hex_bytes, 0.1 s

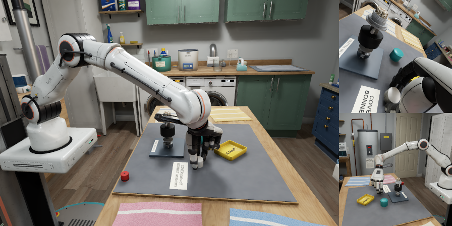R 93 437 659, 1 100 1, 41 -1 91, 39, tips 22 34 177, 34 95 179, 8 94 178, -14 61 80, -31 60 72. Camera 1331, -1 35 94, 100 3 0

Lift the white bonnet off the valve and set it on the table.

8028007BC80280481C9F58007B17F48008647F48008717F38067EA8557F97F481A
